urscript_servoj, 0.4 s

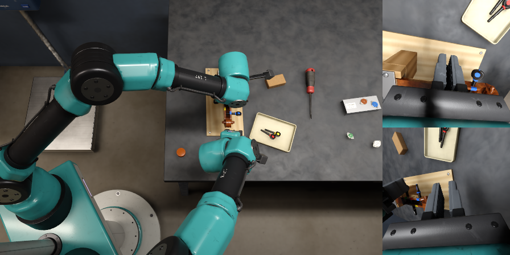R joints -14 38 98 111 -17 109, 674 -53 119, 62 14 -77, -46 -73 -51, 12. L joints -17 51 77 -21 44 -3, 775 77 107, 23 -14 -96, -52 -85 0, 6. Camera 399 -198 1041, 17 27 -95, 85 -53 0
servoj([-0.2405, 0.6719, 1.7159, 1.9434, -0.3017, 1.9000]) # right
rq_move(222) # right
servoj([-0.2898, 0.8938, 1.3412, -0.3728, 0.7679, -0.0467]) # left
rq_move(240) # left

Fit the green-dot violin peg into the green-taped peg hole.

rq_move(199) # left
